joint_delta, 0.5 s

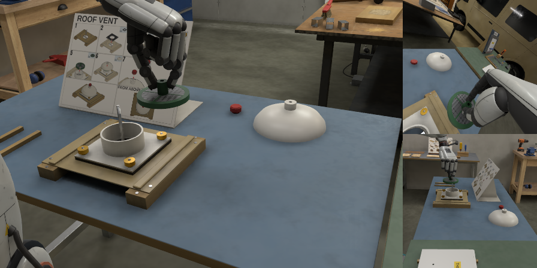R joints -26 4 97 -68 99 67, 560 91 236, 0 -1 -100, 41 -91 1, 5, tips 21 48 177, 22 84 178, 10 64 89, -14 61 80, -31 60 72. Torso joints 416. Base. Camera -95 -347 526, 78 42 -47, 46 -89 -4

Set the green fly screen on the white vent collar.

R400613393486571548495t501514496i502486496m500499500r500500500l501500500 B500500500
